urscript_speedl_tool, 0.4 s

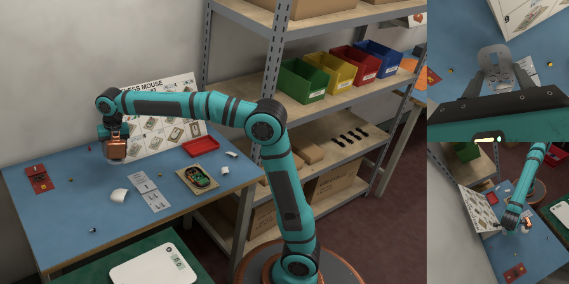R -306 927 1175, -1 100 0, 95 1 32, 65. Camera 1829, 5 58 81, 100 -8 0

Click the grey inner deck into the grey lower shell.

speedl(in_tool([-0.101, 0.242, -0.003, -0.01, 0.00, -0.24]), a=5)
rq_move(123)
